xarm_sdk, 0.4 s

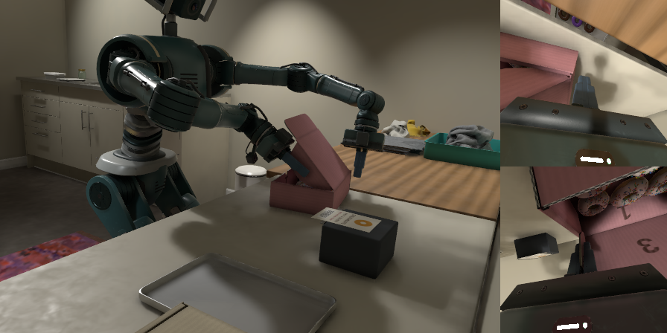R 494 -122 905, 83 -4 -55, 8 100 5, 3. L 601 87 867, -3 -32 -95, 100 -3 -2, 0. Base. Camera 721 -1096 1157, -35 91 -24, 93 37 5
right.set_servo_cartesian([494.1, -122.4, 905.2, 174.8, 56.5, 171.3])
right.set_gripper_position(21)
left.set_servo_cartesian([601.1, 86.6, 866.9, -178.7, 18.6, 88.5])
left.set_gripper_position(0)
base.move(0.0, 0.0, 0.0)

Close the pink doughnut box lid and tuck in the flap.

right.set_servo_cartesian([494.6, -122.7, 903.8, 174.6, 56.2, 171.2])
right.set_gripper_position(40)
left.set_servo_cartesian([591.3, 41.5, 861.4, -179.1, 18.4, 88.7])
left.set_gripper_position(30)
